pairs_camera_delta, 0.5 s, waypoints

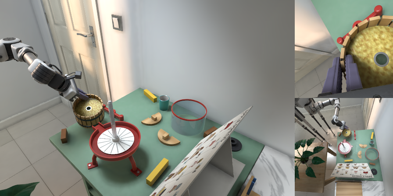R -292 -8 915, 42 37 83, 45 71 -55, 8. Base. Camera 646, -2 -83 -55

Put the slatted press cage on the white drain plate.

position x=+21 y=-58 z=-82 rotation rx=-0.8 ry=+24.8 rz=+16.2 grip=-8
